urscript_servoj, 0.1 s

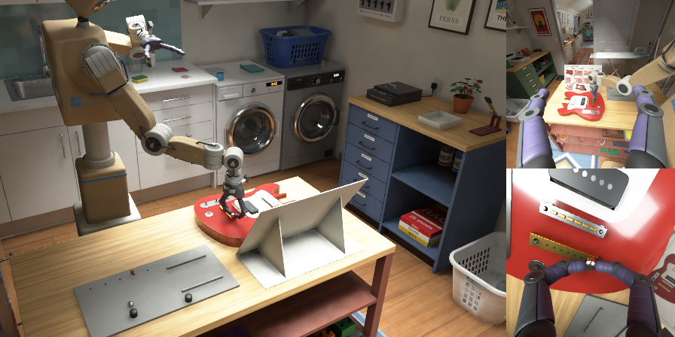R joints 25 17 32 56 -7 -86 37, 382 -524 61, 0 1 -100, 42 -91 -1, 11, tips 0 -14 129, 0 13 130. L joints 66 25 -44 139 -57 -21 -164, 296 -60 554, 21 -95 -21, -98 -21 0, 126, tips 0 75 146, 0 -74 147. Torso joints 714. Base. Camera -193 -1805 979, 40 79 -46, 90 -44 3
servoj([0.4280, 0.2886, 0.5564, 0.9842, -0.1221, -1.4939, 0.6407]) # right
rq_move(232) # right
set_thumb([0.000, -0.014, 0.129]) # right
set_index([0.000, 0.013, 0.130]) # right
servoj([1.1596, 0.4283, -0.7753, 2.4299, -0.9936, -0.3741, -2.8681]) # left
rq_move(0) # left
set_thumb([0.000, 0.075, 0.146]) # left
set_index([0.000, -0.074, 0.147]) # left
set_torso([0.714])
set_base([0.000, 0.000, 0.0000])

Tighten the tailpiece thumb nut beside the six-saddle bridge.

servoj([0.4338, 0.2578, 0.5366, 1.0017, 0.1205, -1.4900, 0.8999]) # right
rq_move(255) # right
set_thumb([0.000, -0.007, 0.125]) # right
set_index([0.000, 0.000, 0.123]) # right
servoj([1.1593, 0.4288, -0.7750, 2.4311, -0.9934, -0.3741, -2.8677]) # left
set_base([0.000, 0.000, -0.0001])
